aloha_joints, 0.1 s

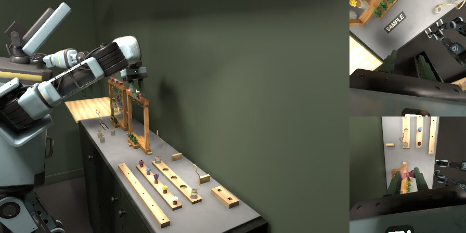R joints 131 17 -103 84 107 -103 -41, 481 -122 314, 7 -30 -95, -98 -22 0, 31. L joints 135 74 -110 122 -75 97 -3, 348 362 236, -1 -1 -100, -76 -65 2, 51. Torso joints 503. Base. Camera 45 -1235 602, 46 83 -31, 87 -49 1
[2.356, 1.300, -1.913, 2.123, -1.302, 1.685, -0.055, 0.46, 2.284, 0.297, -1.806, 1.462, 1.864, -1.804, -0.714, 0.28, 0.503, 0.000, 0.000, 0.000]

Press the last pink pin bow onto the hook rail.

[2.359, 1.301, -1.911, 2.124, -1.301, 1.687, -0.054, 0.46, 2.295, 0.292, -1.792, 1.476, 1.820, -1.756, -0.954, 0.23, 0.502, 0.000, 0.000, 0.000]
